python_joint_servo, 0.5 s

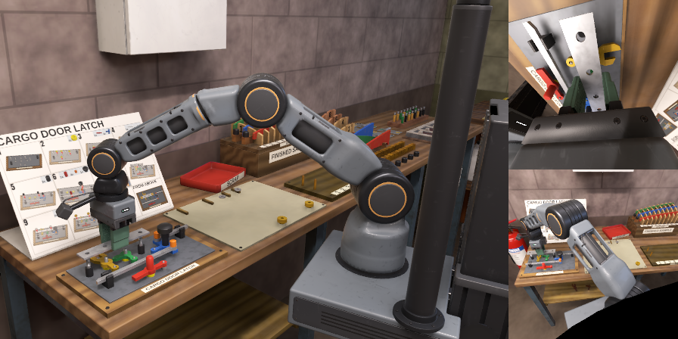R joints -25 48 71 0 61 -50, 576 241 70, 0 0 -100, 97 -26 0, 29. Torso joints 510. Base. Camera -83 941 562, 40 -86 -33, -90 -43 3
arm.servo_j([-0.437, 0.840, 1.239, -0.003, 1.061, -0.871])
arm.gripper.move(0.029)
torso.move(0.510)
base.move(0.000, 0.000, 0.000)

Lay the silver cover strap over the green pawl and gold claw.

arm.servo_j([-0.438, 0.849, 1.243, -0.002, 1.046, -0.871])
arm.gripper.move(0.000)
